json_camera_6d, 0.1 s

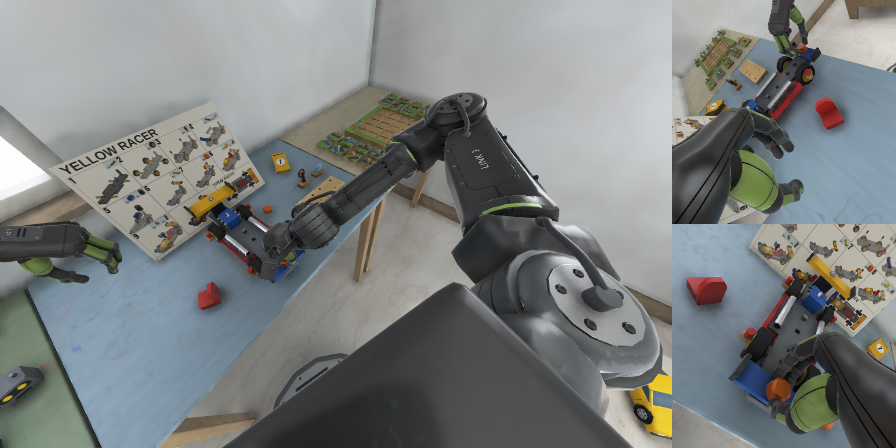R -130 89 565, -1 63 78, -82 -45 36, 21, tips 14 30 124, 23 66 125, 6 67 125, -10 43 56, -22 42 51. L -468 93 441, -1 62 78, -84 42 -35, 33, tips 16 -23 124, 24 -70 126, 6 -71 125, -10 -41 66, -21 -39 59. Base. Camera 582, 0 -62 -78
{"right": {"position": [-0.130, 0.089, 0.565], "rotation": [-0.575, 0.632, -0.520, -0.818, -0.450, 0.359], "gripper": 0.021, "thumb": [0.014, 0.030, 0.124], "index": [0.023, 0.066, 0.125], "middle": [0.006, 0.067, 0.125], "ring": [-0.010, 0.043, 0.056], "little": [-0.022, 0.042, 0.051]}, "left": {"position": [-0.468, 0.093, 0.441], "rotation": [0.545, 0.658, -0.520, -0.838, 0.422, -0.345], "gripper": 0.033, "thumb": [0.016, -0.023, 0.124], "index": [0.024, -0.070, 0.126], "middle": [0.006, -0.071, 0.125], "ring": [-0.010, -0.041, 0.066], "little": [-0.021, -0.039, 0.059]}, "base": [0.000, 0.000, 0.000]}

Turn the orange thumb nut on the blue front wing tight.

{"right": {"position": [-0.129, 0.089, 0.566], "rotation": [-0.561, 0.640, -0.525, -0.828, -0.438, 0.351], "gripper": 0.021, "thumb": [0.014, 0.029, 0.124], "index": [0.023, 0.067, 0.125], "middle": [0.006, 0.068, 0.125], "ring": [-0.011, 0.042, 0.056], "little": [-0.022, 0.042, 0.051]}, "left": {"position": [-0.468, 0.093, 0.441], "rotation": [0.545, 0.658, -0.520, -0.838, 0.422, -0.345], "gripper": 0.032, "thumb": [0.016, -0.023, 0.124], "index": [0.024, -0.070, 0.126], "middle": [0.006, -0.071, 0.125], "ring": [-0.010, -0.041, 0.066], "little": [-0.021, -0.039, 0.059]}, "base": [0.000, 0.000, 0.000]}
